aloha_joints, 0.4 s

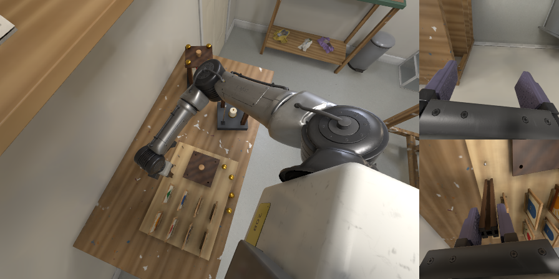R joints 63 28 -101 102 61 -74 -17, 424 -82 157, 0 0 -100, -99 -14 0, 27. L joints 76 101 -103 122 77 -66 23, 279 518 287, 0 0 -100, 0 100 0, 94. Torso joints 617. Base. Head -62 68. Camera 186 -50 860, 17 -33 -93, -89 -46 0
[1.327, 1.767, -1.798, 2.135, 1.350, -1.153, 0.410, 1.00, 1.107, 0.483, -1.755, 1.779, 1.063, -1.290, -0.297, 0.29, 0.617, 0.000, 0.000, 0.000, -1.088, 1.195]

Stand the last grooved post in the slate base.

[1.327, 1.767, -1.798, 2.135, 1.350, -1.153, 0.410, 1.00, 1.107, 0.483, -1.755, 1.779, 1.063, -1.289, -0.298, 0.00, 0.617, 0.000, 0.000, 0.000, -1.088, 1.195]
